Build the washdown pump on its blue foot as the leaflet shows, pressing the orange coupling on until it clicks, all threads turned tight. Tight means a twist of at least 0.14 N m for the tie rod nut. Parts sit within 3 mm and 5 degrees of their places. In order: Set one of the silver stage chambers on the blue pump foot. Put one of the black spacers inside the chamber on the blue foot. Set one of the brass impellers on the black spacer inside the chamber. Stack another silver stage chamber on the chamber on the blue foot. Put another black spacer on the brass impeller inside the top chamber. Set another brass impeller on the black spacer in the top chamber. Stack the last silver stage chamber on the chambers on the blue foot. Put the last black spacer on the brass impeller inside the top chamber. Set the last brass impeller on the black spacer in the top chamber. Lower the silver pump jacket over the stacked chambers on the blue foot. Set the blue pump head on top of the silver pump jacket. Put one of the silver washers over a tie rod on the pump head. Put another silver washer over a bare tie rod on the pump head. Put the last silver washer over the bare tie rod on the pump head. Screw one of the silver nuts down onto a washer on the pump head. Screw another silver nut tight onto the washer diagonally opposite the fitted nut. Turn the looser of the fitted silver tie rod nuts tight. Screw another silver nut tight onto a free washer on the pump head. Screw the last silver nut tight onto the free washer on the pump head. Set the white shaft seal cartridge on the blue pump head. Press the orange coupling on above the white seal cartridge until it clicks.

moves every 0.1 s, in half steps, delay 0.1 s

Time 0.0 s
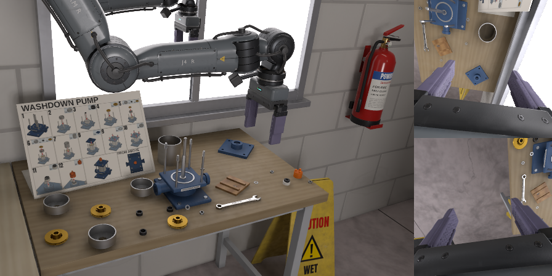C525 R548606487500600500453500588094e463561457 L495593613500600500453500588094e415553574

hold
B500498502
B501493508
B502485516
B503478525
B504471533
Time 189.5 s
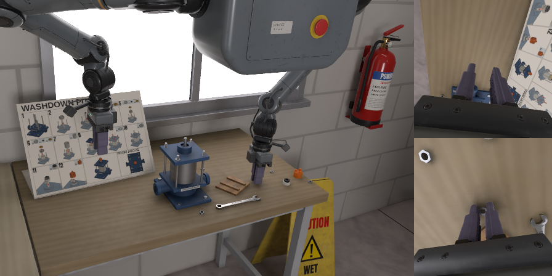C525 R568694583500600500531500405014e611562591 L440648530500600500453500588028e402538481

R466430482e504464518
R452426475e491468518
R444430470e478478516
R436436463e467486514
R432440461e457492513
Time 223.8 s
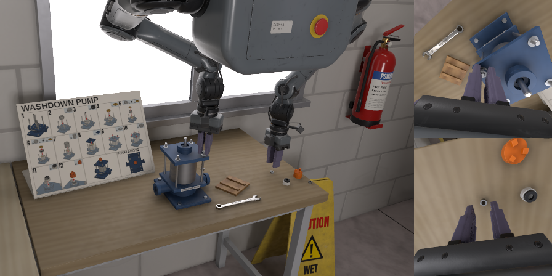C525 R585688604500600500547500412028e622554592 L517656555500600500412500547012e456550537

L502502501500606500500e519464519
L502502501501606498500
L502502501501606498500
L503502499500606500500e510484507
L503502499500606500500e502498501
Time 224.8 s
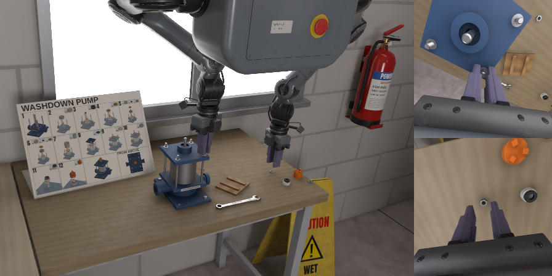C525 R585688604500600500547500412028e622554592 L517656555500600500574500567012e460542540

L503502499500606500500e500500500
L501502498500606500500e500500500
L501502498500606500500e495504497
L501502498498606499500e497510496
L501502498498606499500e502498501
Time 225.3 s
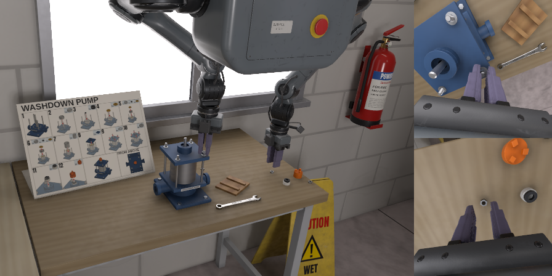C525 R585688604500600500547500412028e622554592 L517657555500600500593500463012e460543540

L501502498500606500500e502496501
L501502498500606500500e498502499
L501502498500606500500e498502499
L501500498500606500500e498500499
L499500497500606500500e496504498
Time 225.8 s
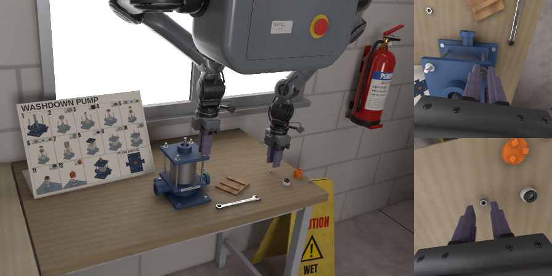C525 R585688604500600500547500412028e622554592 L517657555500600500518500402012e460542540

L499500497500606500500e502500501
L501500498500600500500e502498501
L500500500500562500500
hold
L500500500
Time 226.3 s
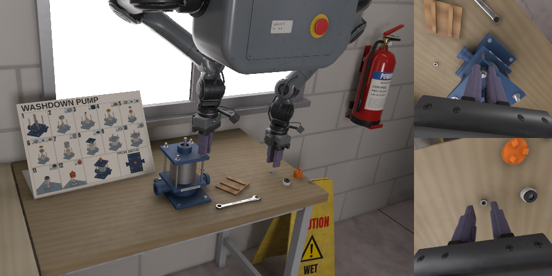C525 R585688604500600500547500412028e622554592 L517657555500600500445500417012e460542541

L500500500500500500500
L500500500500500500508
hold
L500498500500492500500
L500498500500456500500
L500498500498416499500
L497498501500398500500
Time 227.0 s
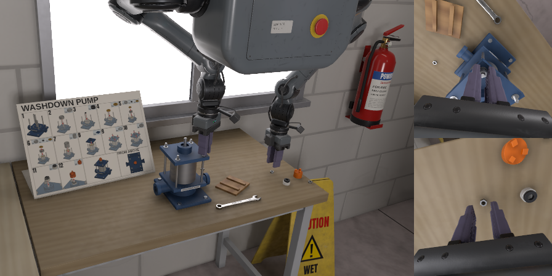C525 R585688604500600500547500412028e622554592 L517656555500600500464500407020e458545539

L497500501500394500500
L500502500500394500500
L500502500500394500500
L500500500500394500500
L500500500499394502500
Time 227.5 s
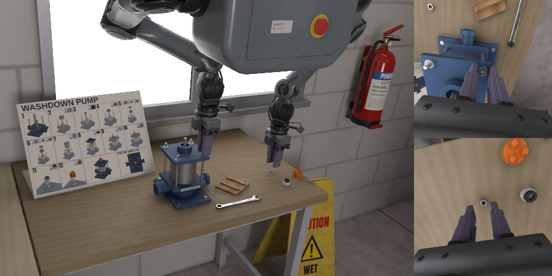C525 R585688604500600500547500412028e622554592 L517656555500600500560500420020e454555533

L500500500499394502500
L500500500500396500500
L500500500500396500500e498512492
L500500500500394500500e501496503
L499500502502394501500e501498503
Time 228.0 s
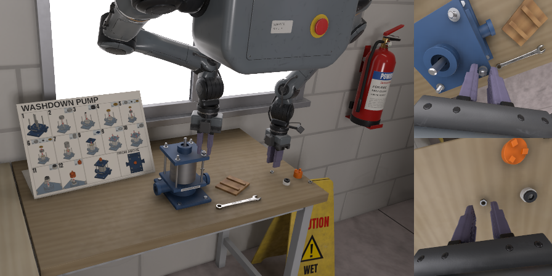C525 R585688604500600500547500412028e622554592 L517656555500600500600500508020e453561530

L500500500500394500500e501498503
L501500498500394500500e500500500
L500500500500394500500e502500501
L501500498500394500500e502498501
L500500500500394500500e501502498
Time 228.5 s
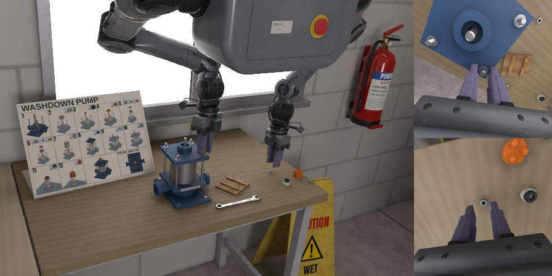C525 R585688604500600500547500412028e622554592 L517656555500600500547500588020e453560530

L502500501500394500500e502498501
L500500500500394500500e501506498
L500500500500394500500e500502500
L498502499498394499500e500502500
L499500502500396500500e500500500
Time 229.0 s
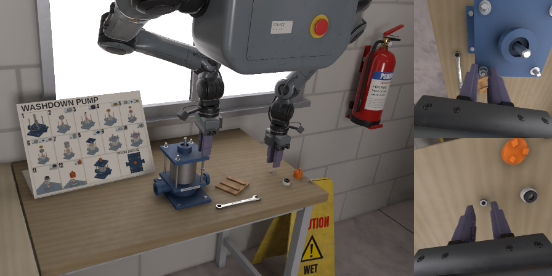C525 R585689604500600500547500412028e622554592 L517656555500600500459500591020e453561530

L500500500500394500500e502498501
L501500498500394500500e501502498
L500500500500402500500
L500500500500438500500
hold
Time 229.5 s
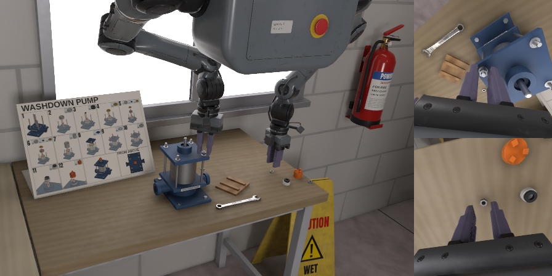C525 R585688604500600500547500412028e622554592 L517656555500600500401500511020e453563529

hold
L500500500500500500490
hold
hold
hold
hold
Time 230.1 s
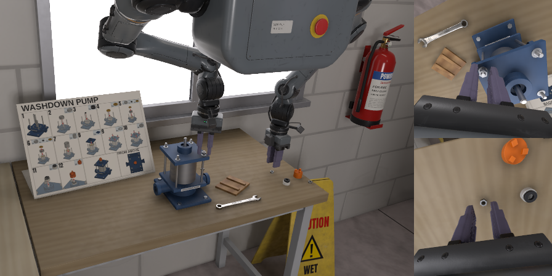C525 R585688604500600500547500412028e622554592 L517656555500600500400500507013e453564528

L502500501500500500497
hold
L500500500500500500497
L500500500500508500500
L502500501500546500500
L502500501500586500500e503470520
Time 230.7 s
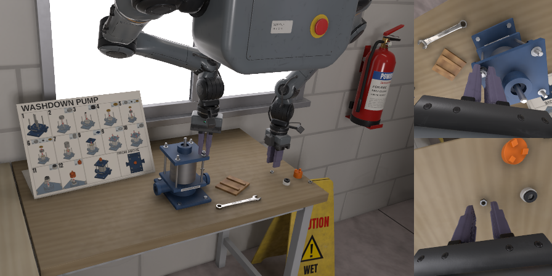C525 R585688604500600500547500412028e622554592 L517656555500600500402500522012e453562529

L502500501500602500500
L502500501500604500500
L502500501500606500500e508464520
L503500499500606500500
L503500499500606500500
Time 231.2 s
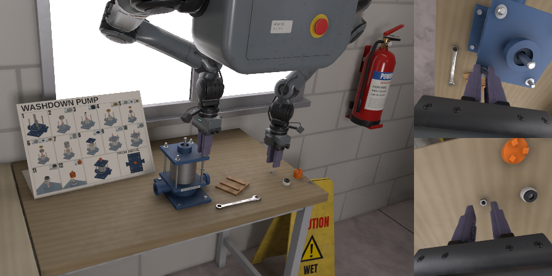C525 R585688604500600500547500412028e622554592 L517657555500600500455500590012e455555534

L503500499500606500500e514462521
L503500499498606499500
L503500499498606499500
L503500499501606498500
L503500499501606498500e510478510
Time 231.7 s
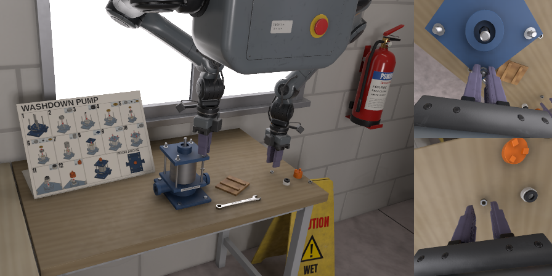C525 R585688604500600500547500412028e622554592 L517657555500600500552500585012e459545539

L503500499500606500500e502498501
L501500498500604500500e502498501
L501500498500604500500e504494502
L501500498500606500500e498502499
L501500498500606500500e495506497
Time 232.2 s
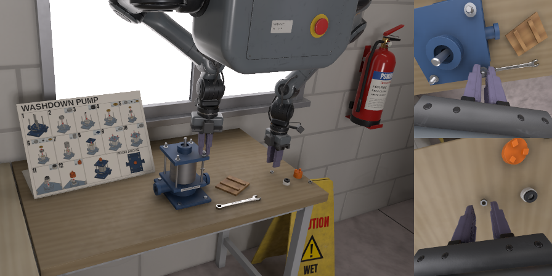C525 R585688604500600500547500412028e622554592 L517657555500600500600500492012e460542540

L501500498500606500500e498502499
L501500498500606500500e500498500
L501500498500606500500e500498500
L501500498498606499500e500500500
L501500498498606499500e500500500
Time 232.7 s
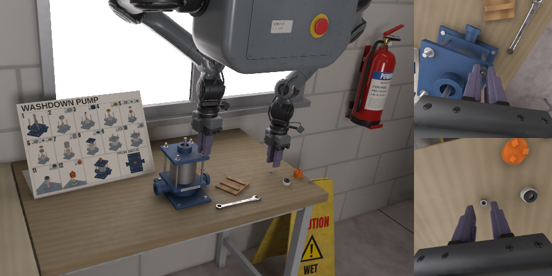C525 R585688604500600500547500412028e622554592 L517657555500600500546500411012e460542540

L499500497500606500500e498502499
L499500497500604500500e496504498
L500500500500604500500e504498502
L500500500500598500500
L500500500500562500500
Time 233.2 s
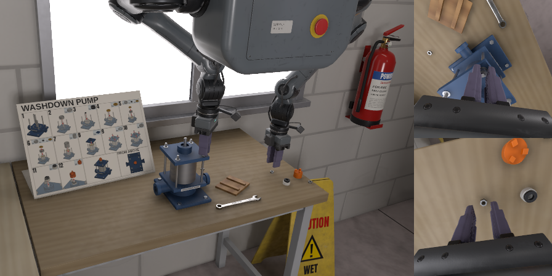C525 R585688604500600500547500412028e622554592 L517657555500600500452500412012e461541541

L500498500500522500500
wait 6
L500496500500500500508
hold
hold
hold
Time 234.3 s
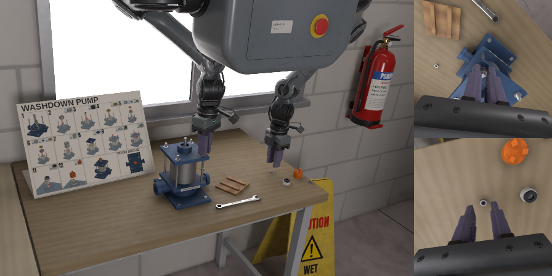C525 R585688604500600500547500412028e622554592 L517657555500600500444500417012e462540542

hold
hold
L500502500500476500500
L500502500500434500500
L498500499500404500500
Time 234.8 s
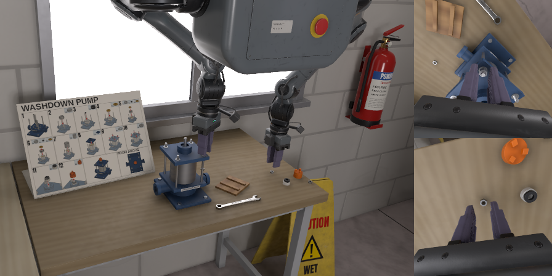C525 R585688604500600500547500412028e622554592 L517656555500600500464500407020e460542541

L498500499500394500500
L500502500500394500500
L502500501500394500500
L500500500500394500500
L500500500500396500500
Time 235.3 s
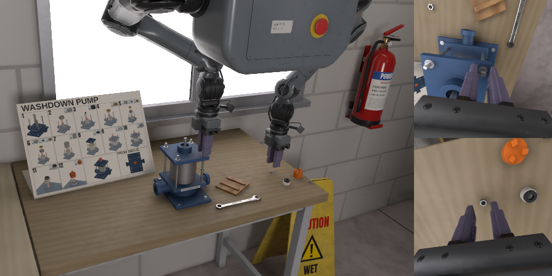C525 R585688604500600500547500412028e622554592 L517656555500600500560500420020e455552535

L500500500500396500500
L500500500500394500500
L500502500499394502500
L500502500499394502500e500516491
L500500500500394500500e499506497
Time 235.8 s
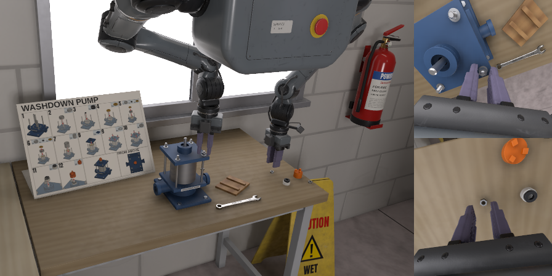C525 R585688604500600500547500412028e622554592 L517656555500600500600500498020e454560531

L499498502500394500500e499498502
L500500500500394500500e502498501
L502500501500394500500e500500500
L501500498500394500500e501498503
L500500500500396500500e501504498
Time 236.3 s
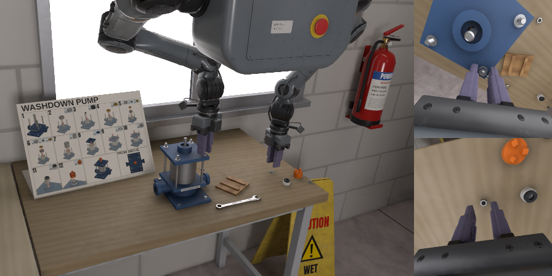C525 R585689604500600500547500412028e622554592 L517656555500600500547500588020e453560531

L500500500500394500500e501502498
L500500500500394500500e501504498
L500500500500394500500e502500501
L500500500500394500500e502498501
L500500500500394500500e500500500
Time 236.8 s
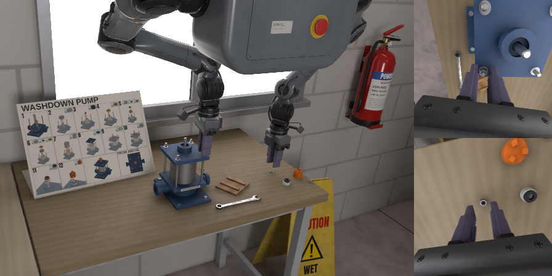C525 R585688604500600500547500412028e622554592 L517656555500600500450500587020e453561530

L500500500500394500500e501498503
L500500500500394500500e500502500
L500500500500394500500e500498500
L498500499498418499500
L500500500500462500500
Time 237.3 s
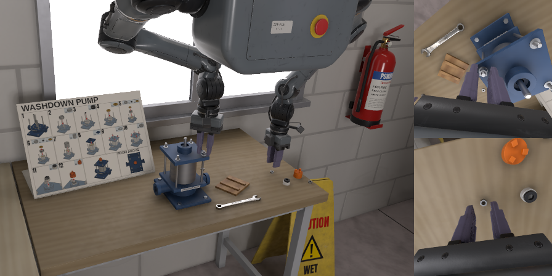C525 R585688604500600500547500412028e622554592 L517656555500600500401500517020e453561530

hold
L500500500500500500500
L500498500500500500490
hold
L500500500
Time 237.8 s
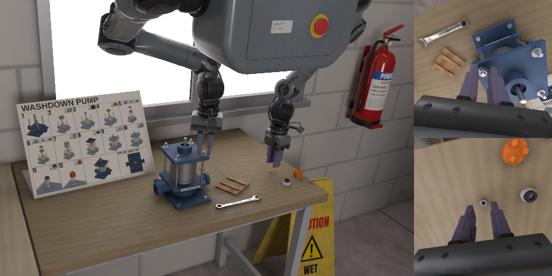C525 R585688604500600500547500412028e622554592 L517656555500600500400500507020e453562530

hold
hold
L502500501500500500497
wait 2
L502500501500524500500
L502500501500568500500e503476515
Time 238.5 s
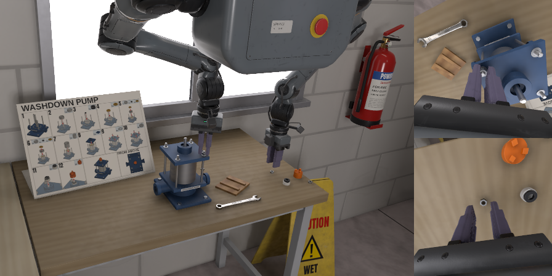C525 R585688604500600500547500412028e622554592 L517656555500600500400500509012e454561530

L502500501500596500500
L502500501500604500500
L502500501500606500500e508462523
L502500501500606500500
L503500499500606500500
